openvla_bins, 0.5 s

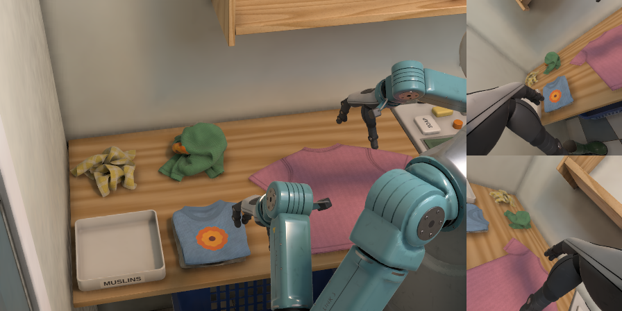R 293 -57 1604, -1 77 64, -55 -54 64, 96, tips 15 -12 123, 21 106 124, 4 106 125. L 51 168 1388, -1 77 64, 55 54 -64, 96, tips 15 12 123, 21 -106 124, 4 -106 125. Base. Camera 1234, 1 -77 -64

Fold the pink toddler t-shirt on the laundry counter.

128 128 128 128 128 128 255 128 128 128 128 128 128 128 128 128 128 128 128 128 128 128 255 128 128 128 128 128 128 128 128 128 139 134 117
